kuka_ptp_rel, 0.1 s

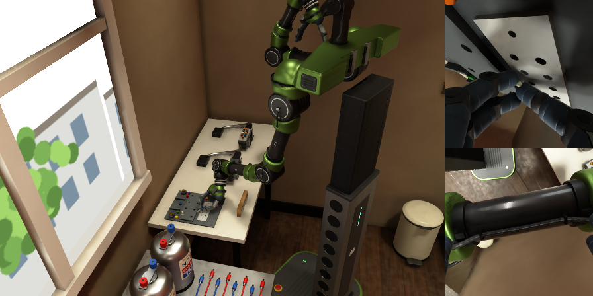R joints -5 79 126 -4 115 2, 275 -197 1626, 0 0 -100, 100 0 0, 126, tips 0 -75 146, 12 74 147, -12 74 147. L joints 0 7 65 -33 -101 28, 469 379 880, 24 72 -65, -94 -1 -35, 0, tips 0 6 145, 12 -9 147, -12 -5 145. Torso joints 815. Base. Camera -663 1274 2261, 60 -56 -58, -71 -70 -5

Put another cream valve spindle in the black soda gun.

L: PTP_REL {A1 -0.06, A2 -0.21, A3 0.88, A4 -0.05, A5 -0.58, A6 -0.33}
L: SET_index({index_x 0.0, index_y 1.0, index_z 0.2})
